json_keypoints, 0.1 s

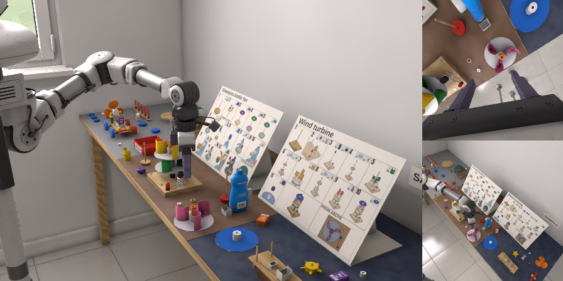R 583 -311 161, 0 -1 -100, -68 -73 1, 74. Base. Camera -276 -1149 698, 71 61 -35, 65 -76 0
{"arm": {"points": [583.4, -310.5, 280.6, 614.9, -277.2, 160.2, 550.8, -345.5, 160.9]}, "base": [0.0, 0.0, 0.000]}

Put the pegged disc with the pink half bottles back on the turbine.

{"arm": {"points": [566.7, -344.7, 244.6, 598.3, -309.5, 124.2, 534.0, -381.6, 124.9]}, "base": [0.1, -0.3, 0.000]}
